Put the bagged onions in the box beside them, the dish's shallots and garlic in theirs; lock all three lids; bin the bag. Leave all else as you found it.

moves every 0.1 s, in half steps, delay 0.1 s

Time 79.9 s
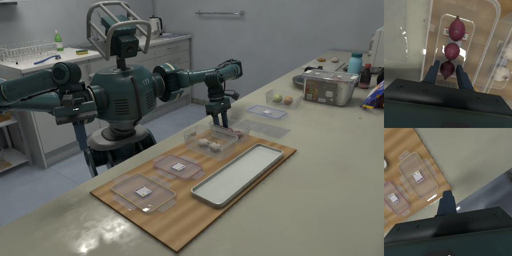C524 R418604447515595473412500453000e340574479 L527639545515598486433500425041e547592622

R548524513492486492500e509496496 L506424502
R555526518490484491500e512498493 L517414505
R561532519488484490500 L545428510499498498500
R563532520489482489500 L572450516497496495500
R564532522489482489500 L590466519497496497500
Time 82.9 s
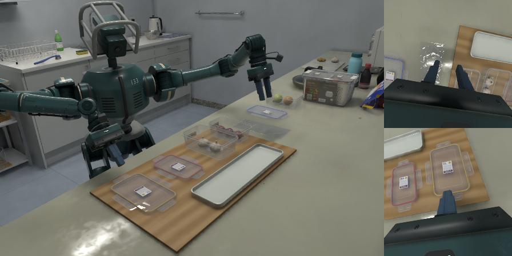C524 R439628465551573454433500426000e337576486 L570604541522595479430500428041e539587616

hold
R498504499501500502540
R496508501505500505540
R496510501507500506540
R496510501505500505540
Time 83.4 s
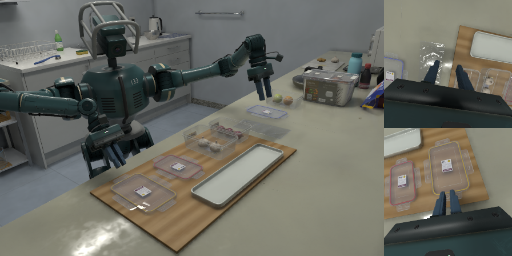C524 R438629465548576456433500426020e337576486 L570603541522595479430500428041e539587616

R496510501505500505540
R496510501507500506540
R496510501507500506540
R496508501505500505532
R496508501504500507500
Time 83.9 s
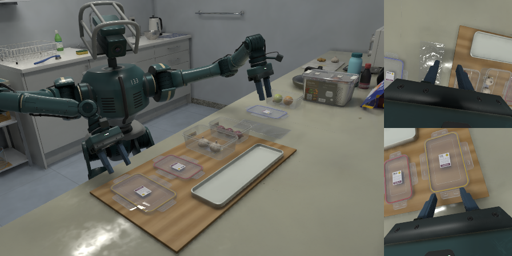C524 R437632465545580460433501426060e338576486 L570604541522595479430500428041e539587616

R496510501504500507500
R496510501505500505500
R496510501505502505500
R496510501507502506500
R496512499507500506500
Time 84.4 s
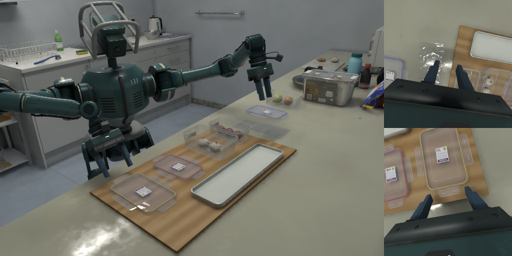C524 R436634465540584463432500427079e339576485 L570603541522595479430500428041e539587616

R499520496505500505500
R505528491503500505500
R508526492
R508520494
R505512495
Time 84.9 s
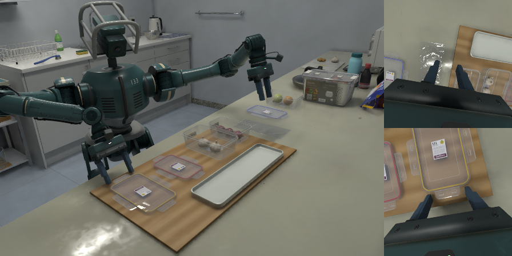C524 R436640464536587466432500426079e342578484 L570604541522595479430500428041e539587616

hold
R501506498
hold
R499506498500500500477
R501504498
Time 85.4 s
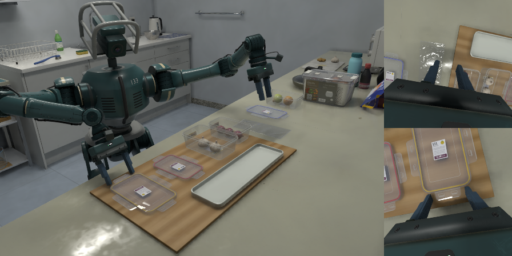C524 R437640464537586466433500426077e343578483 L570603541522595479430500428041e539587616

R500502500
hold
R500500500
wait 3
R500496500498500499500
R502476499492500492500e490488507
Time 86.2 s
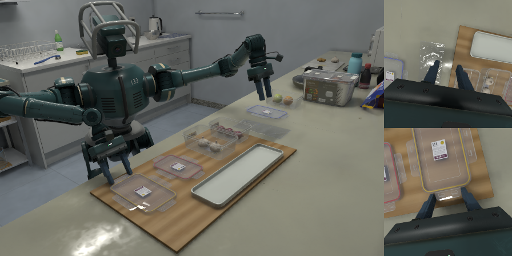C524 R437640463537586466432500426062e343578483 L570603541522595479430500428041e539587616

R505452495486500484500
R506432493479500478500
R508422494476500475500
R508416494475500472500
R508416494475500472500e468490516
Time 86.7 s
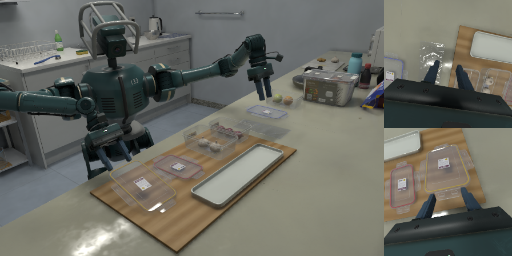C524 R438624462551572453432500426062e337576486 L570603541522595479430500428041e539587616

R507416496476500473500
R512420503476500475500
R532440528481500480500
R553464556485500486500
R566484577492500492500e577470484
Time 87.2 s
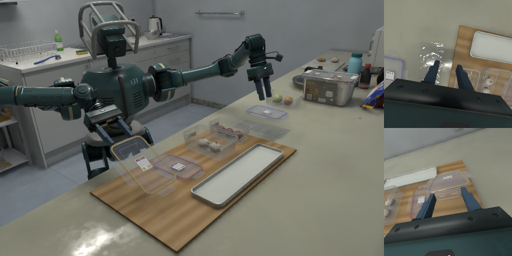C524 R445604468565547440432500426062e336573487 L570603541522595479430500428041e539587616

R567494581495498495500e591466488
R568498583495498495500e600468493
R568500583497498495500e606472499
R568500583497498495500e610474508
R567500581497498495500e612478517
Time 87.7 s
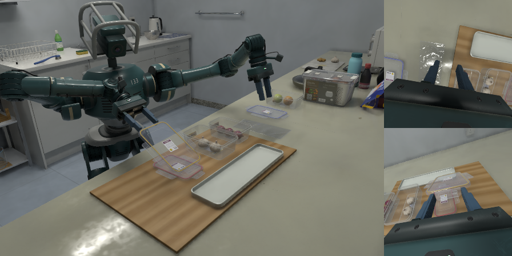C524 R463604490567542439433500426062e363565486 L570603541522595479430500428041e539587616

R567498581497498495500e609482524
R567498581497500497500e611486533
R568498583495500496500e609488541
R568500583495498495500e605492548
R566498583497498495500e597496554
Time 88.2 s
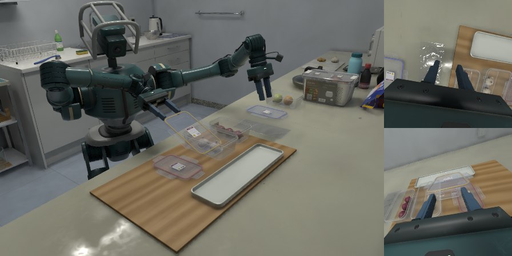C524 R482604512569537438433500426062e393561496 L570603541522595479430500428041e539587616

R565498578497498497500e588500558
R557498570497498497500e572502553
R543500554e554504544
R523500529
hold
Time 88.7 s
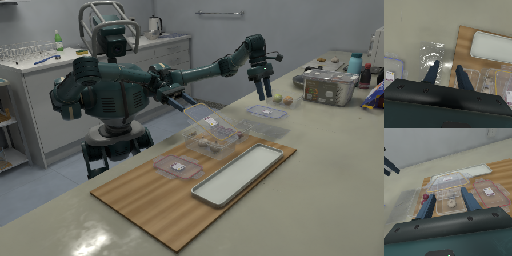C524 R495604528570535438434500425062e410561508 L570604541522595479430500428041e539587616

hold
hold
R503516497
R506532493
R503540497
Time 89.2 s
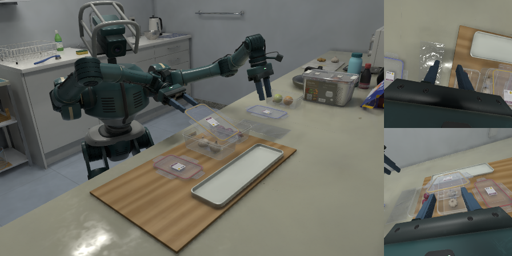C524 R495607528570535438434500425062e411563508 L570604541522595479430500428041e539587616

R495540503501502502500
R490538507505502505500
R487536511507500506500
R484532514508500508500
R484528514509500511500
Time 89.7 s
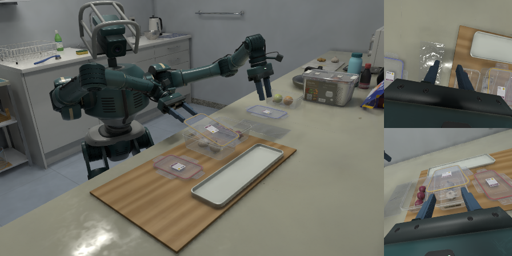C524 R493617530568541439433500425062e413567507 L570604541522595479430500428041e539587616

R486524515509500511500
R486524513509500511500
R489520511509500511500
R492518508509500511500
R495518505509500511500e497502495
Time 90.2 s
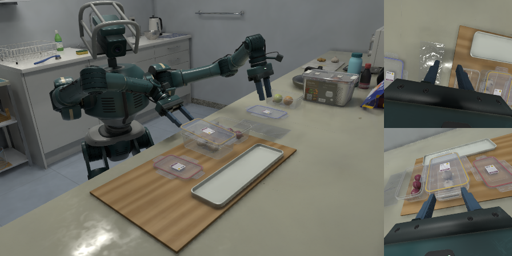C524 R489623533563553443433500425062e414570506 L570604541522595479430500428041e539587616

R498518501509500511500
hold
R500504500
hold
hold
R500500500500500500514
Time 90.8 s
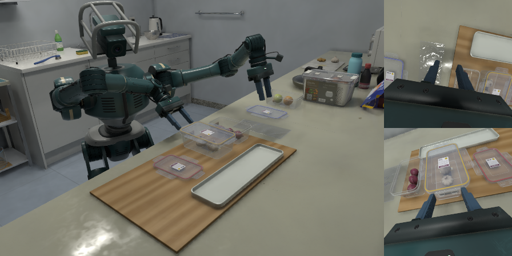C524 R489625533561558446433500425062e413570505 L570604541522595479430500428041e539587616

hold
hold
hold
R499496502
R495482505
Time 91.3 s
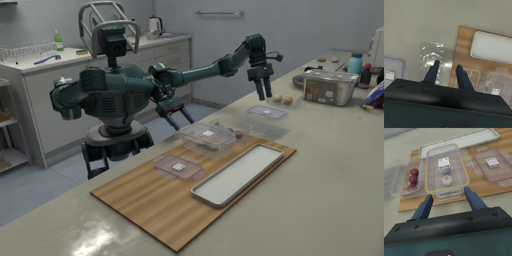C524 R489625533561558446433500425076e413570505 L570604541522595479430500428041e539587616

R490466507
R490462507
R492466508
R495480505
R498492501
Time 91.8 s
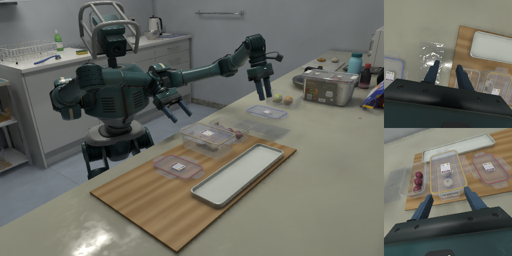C524 R487617535561558446433500425076e411567506 L570603541522595479430500428041e539587616

hold
hold
R500504500508500508460 L480510476502500507460
R500506500516500517460 L458518449506500516500
R501508498523500523460 L443526430509500521500
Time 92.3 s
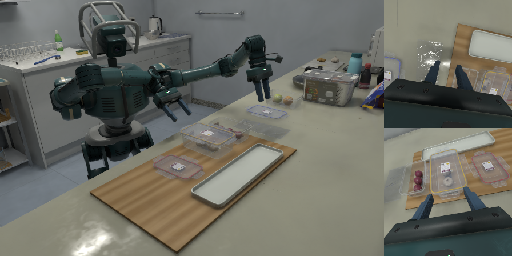C524 R487617535558563448433500425069e411567505 L567605538518596480430498428034e540587615

R501510498524500527460 L436528424510498524500
R500510500525500528460 L433530421509498525500
R500508500525500528460 L431530419509498527500
R498506499525500528463 L433528419509498525500e481496418
R498506501525500528500 L433528419509500525500e476498416
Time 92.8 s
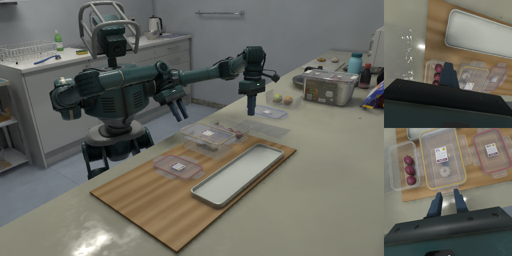C524 R487619535539585465433500425024e411571502 L550613517496599489433489426000e538585594

R498506501525500528500 L433528419508500525500e471500411
R498506501524500527500 L435528422508498525500
R498506501520500524500 L444522432507498521500
R499502502515500519500 L456518448506500516500
R499502502509500511500 L475510470504500509500
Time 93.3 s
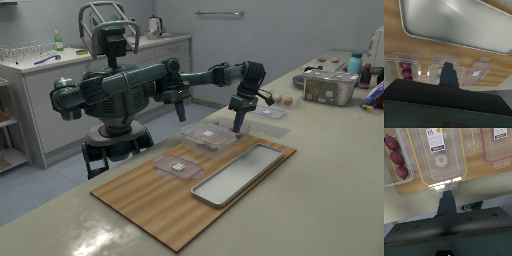C524 R486621535516598486434500425000e415577503 L532620496474596497437480424000e528586568

hold
R500500500
hold
hold
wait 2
L502498501
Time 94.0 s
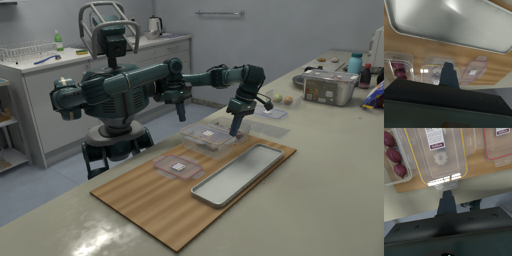C524 R486621536514598487433500425000e415578503 L531620495472596497438480424000e527587566

hold
hold
hold
R498516499 L507518498
R498530501 L514534496
R500536500 L511542497
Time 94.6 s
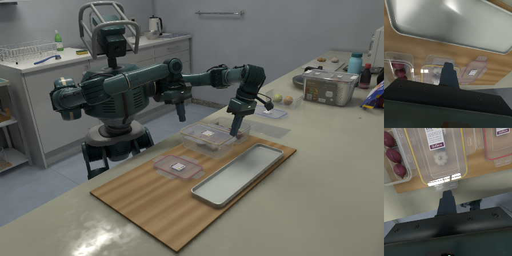C524 R486623536514598487433500425000e415579503 L532623494473596497438480424000e527588566

R500534500 L504536501
R503532497 L499532504
R505528495 L495532503
R508522494 L492528506
R510518493 L491522510
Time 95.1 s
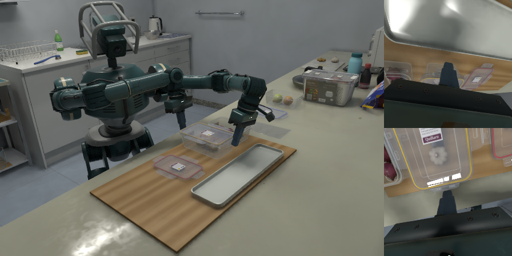C524 R486631535514598487433500425000e415582502 L533631495472596497438480424000e529592568

R511510489 L489510511e511500522
R512506487 L487506511
R511502489 L487502511
R514502485 L484502512
L487502511
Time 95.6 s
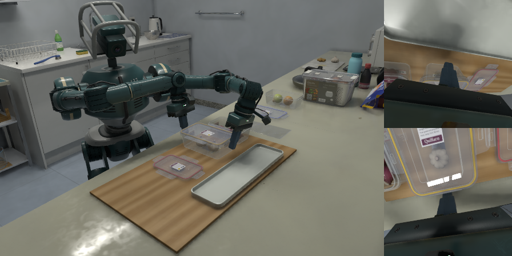C524 R489633533513598488434500425000e416584502 L531634497473596496438480424000e532593573

R511502489
hold
hold
R501502482 L480502497
R491502475 L475502485
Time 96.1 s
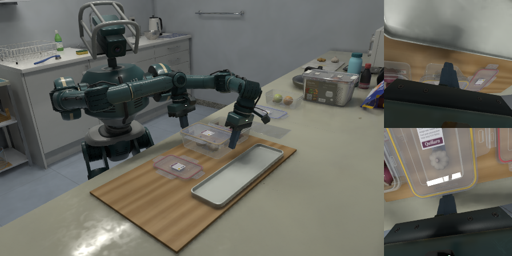C524 R489633533513599489434500425000e417584503 L531634497474597495438480424000e532593573

R481500464 L467502476
R477498464 L468500472
R473490484 L490490470
R473474507 L511474474
R480444511 L516444488499500502500
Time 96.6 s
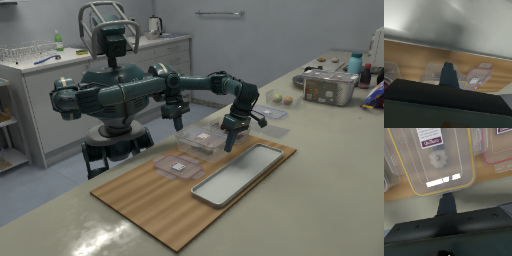C524 R482632528514598488433500425000e411584497 L527633490473596497438480424000e528593565

R495424495502500499500 L505426505498500499500
R507446467511498499500 L495446534495500496500e525476544
R514480444517498499500 L488478557491498495500e552492583
R518498428519498497500 L485498575488498497500
R520500420522498496500 L480502586487498494500
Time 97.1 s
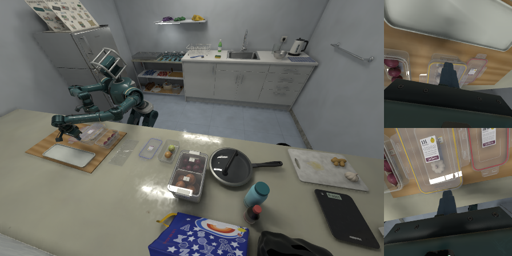C544 R290676461505599485404509528000e235637521 L290677414481596519406477525000e363644440

R430504443507498477500 L573504559489498509500
R429504442507496477500 L573506559489500509500
R433504446505498478500 L570506554492500509500
R445504456506498481500 L560504546494498508500
R463502469503498487500 L541504532496498505500
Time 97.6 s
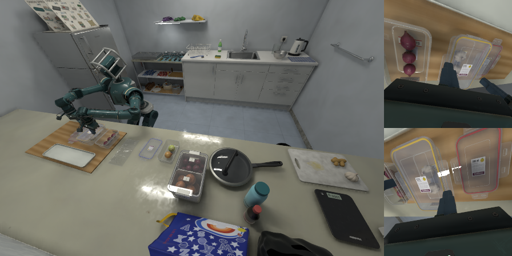C544 R272677447526596491408527527000e234644520 L308678428473596509408471526000e391649445

R483502486 L518502516499500502500
R495500496
hold
L500502500
R500500500
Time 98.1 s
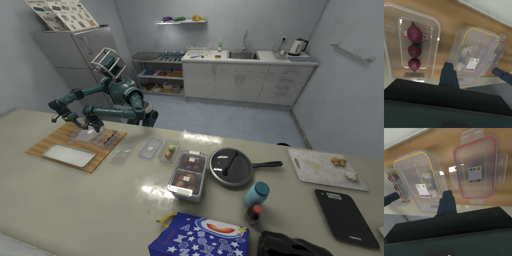C544 R270677445528596492408529527000e235644519 L310678430472596508408471527000e394650446

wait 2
L499502502
hold
L500500500
hold
R500502500 L500502500
R500514497 L500514500
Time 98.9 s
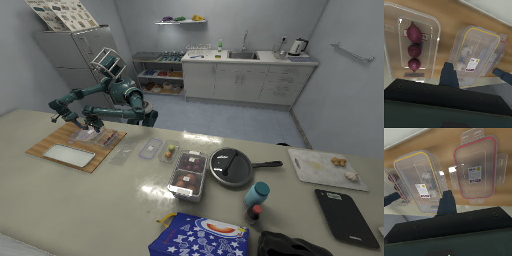C544 R270677445528596492408529527000e235644519 L310679430472596508408471527000e394650446

R500528497 L502528501e512504505
R501536496 L502536501e512504505
R500536497 L499536502
R505532497 L496536502
R508530496 L495532503
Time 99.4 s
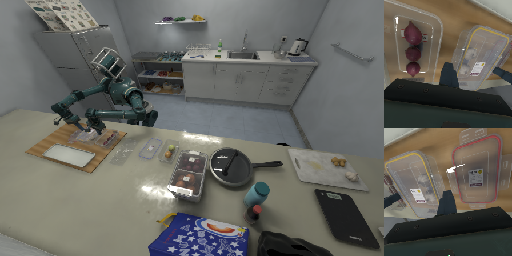C544 R270684444528596492408529527000e234648519 L310685431472596508408471527000e396651447

R511524496 L489524504
R514518496 L486518504
R518508494 L483512504
R518506494 L482506506
R518502494 L482502506
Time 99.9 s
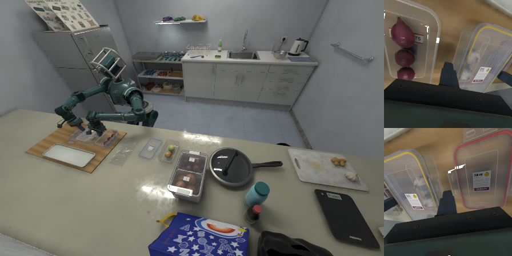C544 R273689443528596492408529527000e236650518 L307692432472596508408471527000e394653446

R518502494 L482502506
hold
R517504496 L483504504
hold
hold
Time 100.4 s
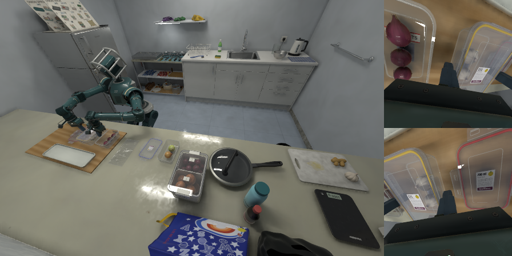C544 R274689443527596492408528527000e237650517 L307691432473596508408472526000e393653445

R500504500 L499504502
R485498505 L511500496
R475474508 L521484494
R468444510 L528460492
R463432519496502505500 L530440486497500500500
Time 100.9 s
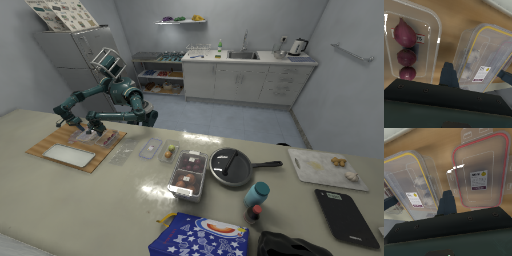C544 R270684444528596492408529527000e234648519 L310688431472596508408471527000e396652447

R456438531489504509500 L531434479496500499500
R450468544481508516500 L533438465493500496500
R446500554478510520500 L537448447488502495500e500478503
R448516558476510522500 L540460432485502493500
R448516558473508522500 L544470424482500490500
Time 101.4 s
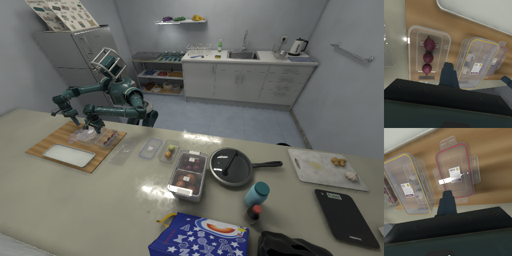C544 R256677456512596474406520529000e215644535 L320673419475597500407476530000e397648448

R448516561473508522500 L543474421479502490500
R448516561475510523500 L543474418479502490500
R448516561475510523500 L543472418481500492500
R448516561475510523500 L545472420481500492500
R448514561475508523500 L542474423481502492500
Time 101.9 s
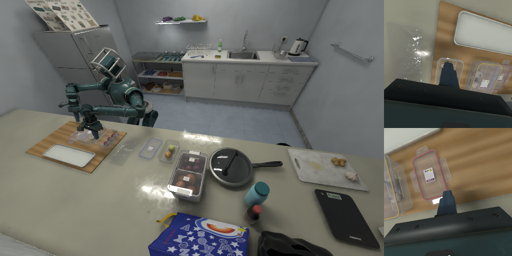C544 R242681472489586450407508535000e201646557 L332665398484597484406490534000e395645447

R449512559476508522500 L539474426481502492500e490480499
R459510552479508519500 L534478435482500493500
R469508539483506514500 L528482448485500496500
R482504521491504508500 L516490469493500496500
hold
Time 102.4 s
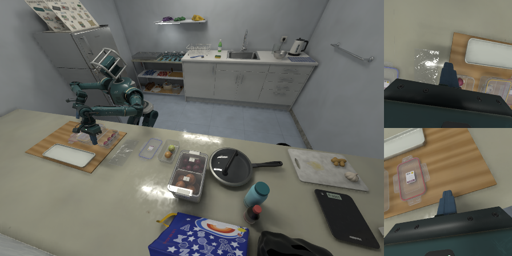C544 R232684484473573437408500540000e196649572 L340660383489595472406499535000e393642447

L498500499498500499500
L500502500
hold
hold
B498503502
B494509509
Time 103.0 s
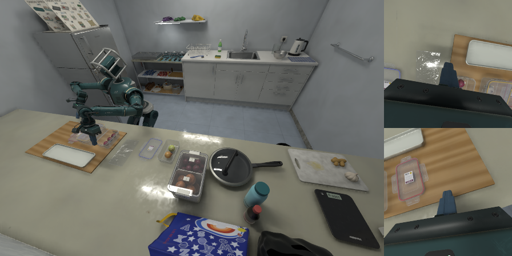C544 R232684484473573438408500540000e196649573 L340660383489595471406500535000e393642447

B487517517
B483523522
B482524522
B486519518
B492510510
